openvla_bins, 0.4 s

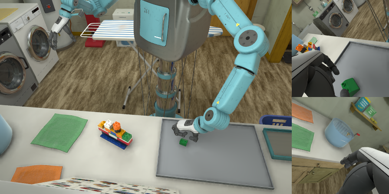R -434 -285 1090, 4 73 68, -73 49 -48, 96, tips 15 -12 123, 21 106 124, 4 106 125. L 170 179 898, 4 73 68, 88 29 -37, 24, tips 16 -20 106, 16 -74 108, 7 -44 74. Base. Camera 794, -5 -73 -68

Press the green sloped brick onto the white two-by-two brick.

128 128 128 128 128 128 255 128 128 128 128 128 128 128 128 128 128 143 141 128 130 129 64 128 128 128 128 128 128 128 128 128 128 128 128
